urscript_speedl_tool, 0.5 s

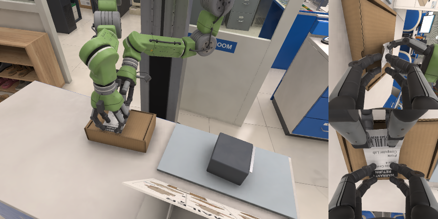R -149 492 441, 0 100 -1, 98 0 -21, 29, tips 18 -23 147, 18 23 147, -18 23 147, -18 -23 147. L -135 477 521, -17 59 -79, -12 -81 -58, 7, tips 18 11 146, 18 -11 146, -18 -11 147, -18 12 146. Base. Camera 573, 4 68 73, 100 -6 0

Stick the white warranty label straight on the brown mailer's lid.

speedl(in_tool([0.000, 0.000, 0.000, 0.00, 0.00, 0.00]), a=5) # right
rq_move(189) # right
set_thumb([0.002, -0.001, -0.001]) # right
set_index([0.000, 0.000, 0.000]) # right
set_middle([0.000, 0.000, 0.000]) # right
set_ring([0.000, 0.000, 0.000]) # right
speedl(in_tool([0.000, 0.000, 0.000, 0.00, 0.00, 0.00]), a=5) # left
rq_move(220) # left
set_thumb([0.000, 0.004, 0.000]) # left
set_index([0.000, -0.003, 0.000]) # left
set_middle([0.000, -0.010, -0.003]) # left
set_ring([0.000, 0.002, 0.000]) # left
set_base([0.000, 0.000, 0.000])
